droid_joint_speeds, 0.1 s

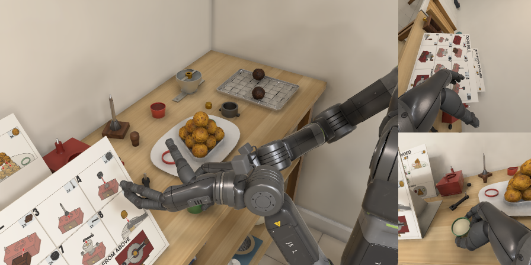R joints 40 -1 -74 92 -10 -64 117, 434 223 29, 20 74 -65, 97 -25 0, 29, tips 15 16 125, 14 78 126, 6 43 74, -10 40 66, -22 40 59. L joints 1 13 23 143 2 -63 124, 433 387 270, 97 -20 14, -24 -90 37, 96, tips 15 12 123, 21 -106 124, 4 -106 125, -13 -107 122, -28 -104 102. Torso joints 290. Base. Camera 45 801 772, 44 -66 -61, -84 -54 -1

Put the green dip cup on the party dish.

[0.02, 0.00, 0.02, 0.03, 0.03, -0.03, -0.03, 0.84, 0.008, 0.048, -0.016, 0.008, -0.043, -0.008, 0.000, 0.000, -0.020, 0.000, 0.004, -0.023, 0.000, 0.000, -0.020, 0.00, 0.00, 0.00, 0.00, 0.00, 0.00, 0.00, 0.00, 0.000, 0.000, 0.000, 0.000, 0.000, 0.000, 0.000, 0.000, 0.000, 0.000, 0.000, 0.000, 0.000, 0.000, 0.000, 0.000, 0.000, 0.000, 0.00]
